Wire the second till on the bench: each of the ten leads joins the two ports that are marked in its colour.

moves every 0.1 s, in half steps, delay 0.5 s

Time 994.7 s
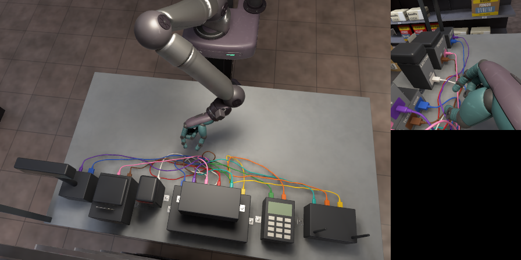C566 R488751344481571432403496523015t516526624i515568625m506544574r490540566l479539559e467653388

R635500481e628504476
R633498479498498498500e628502487
R631502474498498498500e618518489
R628510468e604538488
R610530450499500496500
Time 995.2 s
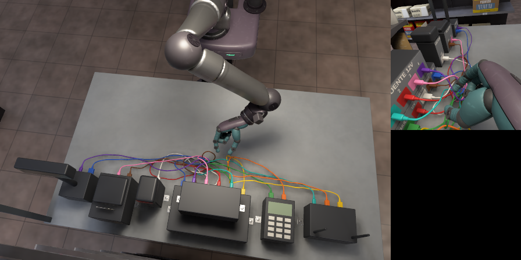C566 R517751339482571432403497523015t516526624i515568625m506544574r490540566l479539559e489660377

R590550433
R564562425
R545562427
R529554436
R520540451
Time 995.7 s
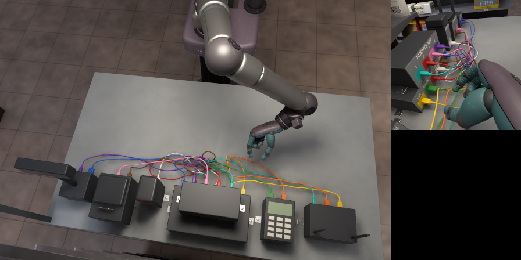C566 R545753332483571431403498523015t516526624i515568625m506544574r490540566l479539559e514665374

R510524471
hold
hold
hold
hold
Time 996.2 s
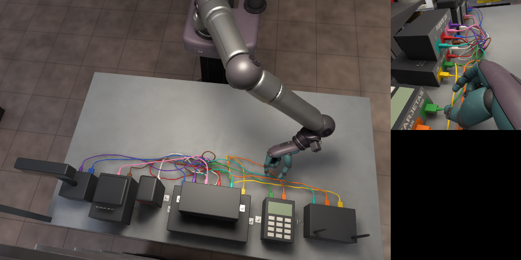C566 R556765318483571431403499523015t516526624i515568625m506544574r490540566l479539559e525680373

hold
hold
R497498503
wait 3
R494512489500494498500
R489528476500490498500
R484544463500486498500
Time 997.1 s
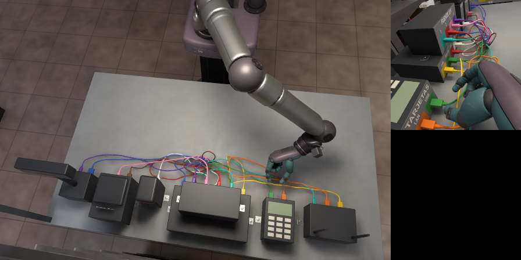C566 R557767316484571431403499523015t516526624i515568625m506544574r490540566l479539559e526681373

R483548459500486500500
R487544466500490500500
R491534475
R495520487
R497508495498498500500
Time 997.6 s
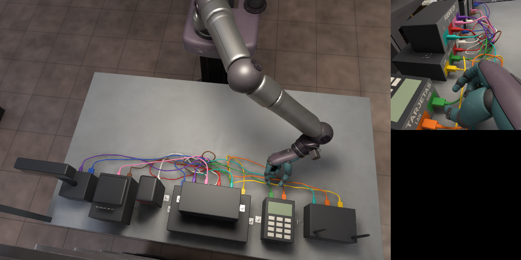C566 R555771312487571430402500518015t516526624i515568625m506544574r490540566l479539559e525684372

hold
hold
hold
Rt500503501i500495500
hold
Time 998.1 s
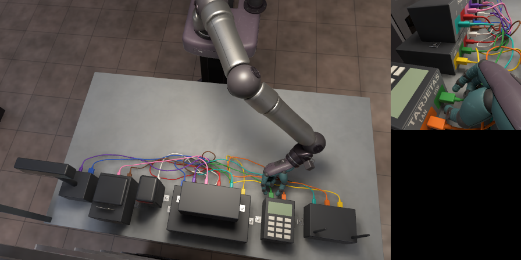C566 R554778307490571430401500514015t516526624i515568625m506544574r490540566l479539559e525689372

Rt500504500i500495500
Rt499505500i500495500
Rt499505500i500495500
Ri500494500
Rt500505500i500500499
Rt501508498i501491497r500500499
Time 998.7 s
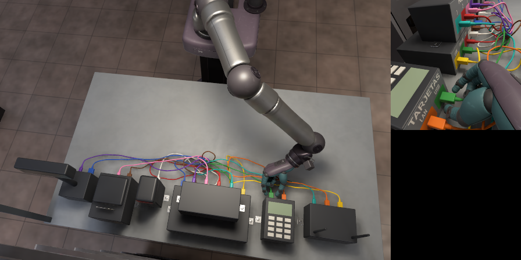C566 R554778307491570430401500513011t516528625i516564626m506544574r490540566l479539559e525689372

Rt502520492i504479491m500500497r500500497l500500498
Rt504531485i507468484
R500498502t504533484i507466482r500500497l501500497
R504496501m500500497r500500497
R506496499500500498500l501501498
R505496495499500496500m500500497r500500497l500500498
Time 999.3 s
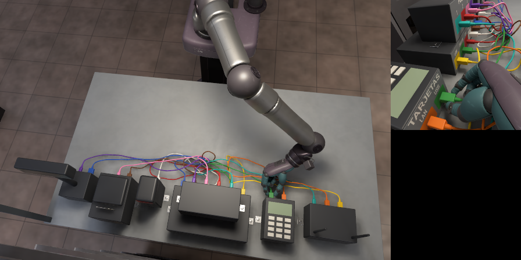C566 R554778307490570430401500513003t515534624i516560625m506544573r490540564l479539558e525689372

R503498493499500494500t504531485m500500497l500500498
R500498492499500494500i507466483r500500497l500500498
R499498488499498494500m500500497l500501498
R499498486499498494500
R499498484498498492500m500500497r499501498l500501498
R498498482
